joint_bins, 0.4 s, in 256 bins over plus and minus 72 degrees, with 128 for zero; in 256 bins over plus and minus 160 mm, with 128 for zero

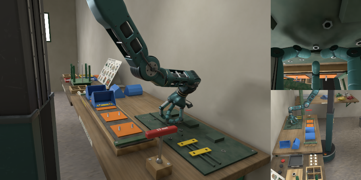R joints -19 30 54 34 -83 134, 431 199 876, -44 -7 -89, -31 -93 22, 25, tips 0 -21 136, 18 10 136, -18 10 136. Torso joints 804. Base. Camera 107 -558 1242, 20 95 -26, 98 -19 4

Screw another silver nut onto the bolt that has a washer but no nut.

128 129 120 128 135 126 43 128 128 128 128 128 128 128 128 128 128 128 128 128
